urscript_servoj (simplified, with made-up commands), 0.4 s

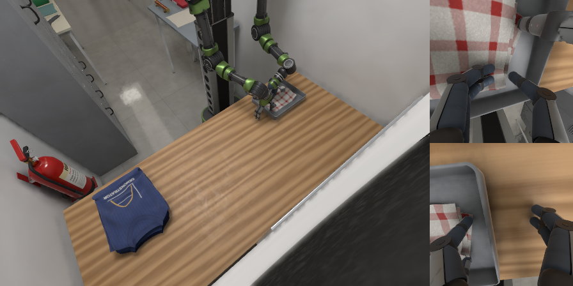R joints -10 5 86 36 -80 95, 512 -88 23, 11 -5 -99, 0 -100 5, 100, tips 0 -60 146, 12 58 146, -12 58 147. L joints -11 -1 88 60 -82 91, 435 9 30, -2 -34 -94, -4 -94 34, 23, tips 0 21 145, 12 -19 147, -12 -19 146. Torso joints 707. Base. Camera 1053 -772 1049, -46 25 -85, 59 81 -8
right: servoj([-0.1771, 0.0884, 1.5046, 0.6322, -1.4024, 1.6536])
right: rq_move(52)
right: set_thumb([0.000, -0.060, 0.146])
right: set_index([0.012, 0.058, 0.146])
right: set_middle([-0.012, 0.058, 0.147])
left: servoj([-0.1894, -0.0247, 1.5386, 1.0478, -1.4226, 1.5946])
left: rq_move(208)
left: set_thumb([0.000, 0.021, 0.145])
left: set_index([0.012, -0.019, 0.147])
left: set_middle([-0.012, -0.019, 0.146])
set_torso([0.707])
set_base([0.000, 0.000, 0.0000])

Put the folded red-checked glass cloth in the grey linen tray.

right: servoj([-0.1811, 0.0921, 1.4956, 0.6200, -1.4003, 1.6571])
right: rq_move(54)
right: set_thumb([0.000, -0.059, 0.146])
right: set_middle([-0.012, 0.058, 0.146])
left: servoj([-0.1816, -0.0298, 1.5427, 1.0481, -1.4626, 1.5711])
left: rq_move(206)
left: set_index([0.012, -0.021, 0.148])
left: set_middle([-0.012, -0.020, 0.147])
set_base([0.000, 0.000, 0.0002])
